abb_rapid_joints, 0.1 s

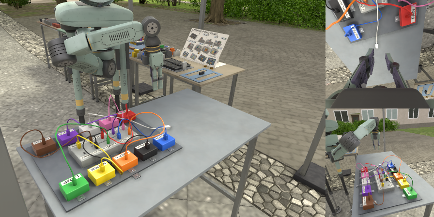R joints 41 114 -63 111 -56 98 -14, 577 175 236, -1 11 -99, -100 -8 0, 30. Torso joints 619. Base. Camera 1501 -171 628, -82 34 -46, 37 93 3
MoveAbsJ [40.5,113.6,-63.3,111.0,-55.7,97.8,-14.0], vmax, fine, tool0;
g_MoveTo 29.8;
Set_torso [618.5];
Set_base [0.0,0.0,0.0];

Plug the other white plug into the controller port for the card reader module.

MoveAbsJ [33.0,110.7,-67.8,109.9,-61.3,96.4,-7.9], vmax, fine, tool0;
